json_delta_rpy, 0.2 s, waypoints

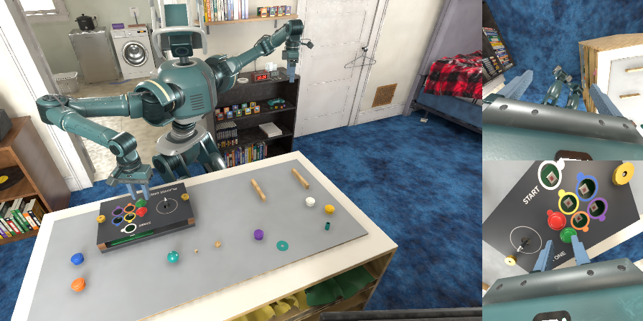R 190 -469 962, 0 1 -100, -88 -47 -1, 34. L 370 347 1172, 0 0 -100, 50 -86 0, 110. Base. Camera 841 -830 1573, -44 68 -58, 85 53 -2

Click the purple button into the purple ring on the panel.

{"right": {"position": {"x": 47.0, "y": 14.7, "z": 25.0}, "rotation": {"roll": 0.1, "pitch": 0.1, "yaw": 0.0}}, "left": {"position": {"x": 0.7, "y": -0.4, "z": 0.0}}, "base": {"forward": 0.0, "left": -0.1, "turn_left": 0.0}}
